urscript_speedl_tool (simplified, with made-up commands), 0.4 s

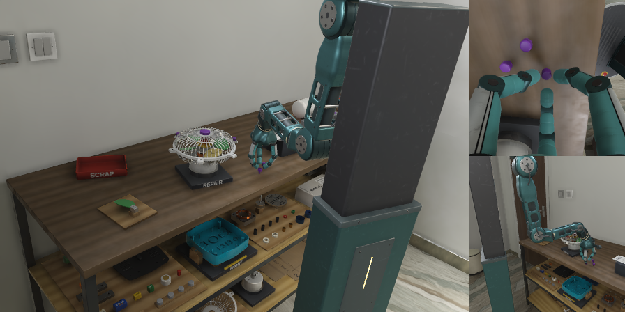R 147 666 1317, 0 100 0, 13 0 -99, 22, tips 0 -19 152, 16 9 153, -16 10 152. Base. Camera 1530, 3 44 90, 100 -7 0

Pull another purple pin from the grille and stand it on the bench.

speedl(in_tool([0.000, -0.001, -0.197, 0.00, 0.00, 0.00]), a=5)
rq_move(217)
set_thumb([0.000, 0.000, 0.000])
set_index([0.000, 0.000, 0.000])
set_middle([0.000, 0.000, 0.000])
set_base([0.000, 0.000, 0.000])
